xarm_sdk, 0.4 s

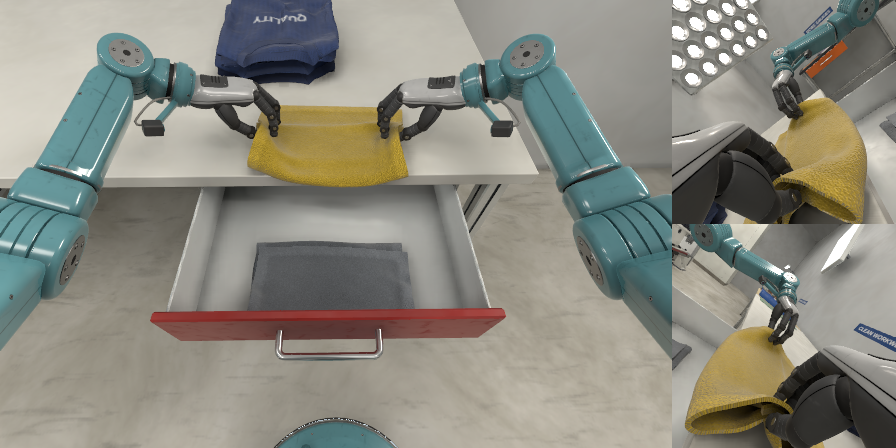R 653 -105 841, 6 38 -92, 27 89 38, 8, tips 15 38 123, 21 61 125, 4 62 125. L 656 132 842, 7 -37 -92, -28 88 -38, 8, tips 15 -38 123, 21 -62 125, 4 -62 125. Base. Head 0 56. Camera 187 0 1239, 56 0 -83, 0 -100 0
right.set_servo_cartesian([653.0, -105.2, 841.5, 157.8, -2.9, 164.3])
right.set_gripper_position(73)
right.move_thumb(15.5, 38.1, 123.2)
right.move_index(21.0, 60.6, 124.9)
right.move_middle(4.1, 62.1, 124.8)
left.set_servo_cartesian([655.8, 132.3, 842.3, -157.8, -2.7, -163.3])
left.set_gripper_position(74)
left.move_thumb(14.9, -38.4, 123.1)
left.move_index(21.0, -61.5, 124.9)
left.move_middle(3.8, -62.0, 124.8)
base.move(0.0, 0.0, 0.0)
head.move(0.1, 56.1)

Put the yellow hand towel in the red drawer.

right.set_servo_cartesian([652.0, -107.3, 840.4, 157.8, -2.9, 164.3])
right.set_gripper_position(206)
right.move_thumb(15.1, 27.7, 124.3)
right.move_index(21.1, 65.1, 125.8)
right.move_middle(4.1, 65.3, 125.3)
left.set_servo_cartesian([654.9, 134.1, 841.4, -157.8, -2.8, -163.3])
left.set_gripper_position(205)
left.move_thumb(14.9, -27.7, 124.0)
left.move_index(21.1, -65.3, 125.3)
left.move_middle(3.9, -65.4, 125.1)
base.move(0.1, 0.1, 0.0)
head.move(0.1, 55.9)
